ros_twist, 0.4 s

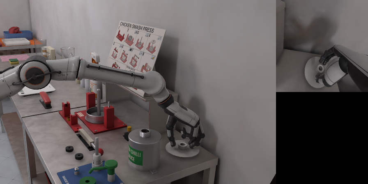R 881 -276 36, 0 0 -100, 87 -49 0, 52, tips 21 30 177, 34 103 178, 9 103 178, -14 57 94, -30 56 85. Base. Camera 186 -1100 615, 47 82 -33, 87 -49 2

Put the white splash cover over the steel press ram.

twist: {linear: {x: 0.001, y: 0.001, z: -0.001}, angular: {x: 0.00, y: 0.00, z: 0.00}}
gripper: {position: 0.039}
thumb: {thumb_x: 0.000, thumb_y: 0.020, thumb_z: 0.000}
index: {index_x: 0.000, index_y: -0.016, index_z: 0.000}
middle: {middle_x: 0.000, middle_y: -0.017, middle_z: 0.000}
ring: {ring_x: 0.000, ring_y: 0.000, ring_z: 0.000}
little: {little_x: 0.000, little_y: 0.000, little_z: 0.000}
cmd_vel: {linear: {x: 0.000, y: 0.000}, angular: {z: 0.000}}
